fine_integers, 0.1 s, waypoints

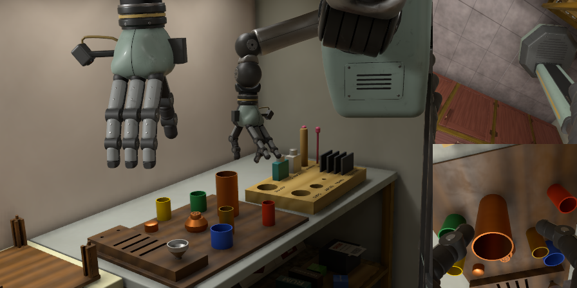R 384 -405 178, 2 14 -99, -83 56 6, 62, tips 0 -40 145, 23 101 131, 0 39 147, -23 102 129. L 334 449 432, 0 0 -100, 0 -100 0, 126, tips 0 76 145, 23 -74 147, 0 -74 147, -23 -74 147. Base. Camera 70 1122 599, 25 -94 -24, -97 -24 -5
38432,-40524,17833,-14287,26925,1772,6166,0,-4042,14511,2303,10051,13109,0,3894,14652,-2303,10243,12940,33434,44902,43229,31410,1,-39,12610,0,7575,14486,2303,-7409,14653,0,-7409,14653,-2303,-7409,14653,0,0,0

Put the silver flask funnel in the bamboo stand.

42075,-31146,17644,-14246,26886,1777,6222,0,-4027,14507,2303,10289,12854,0,3913,14656,-2303,10197,12999,33392,44888,43241,31404,1,-19,12610,0,7574,14486,2303,-7410,14652,0,-7410,14652,-2303,-7410,14652,-4,-42,-2
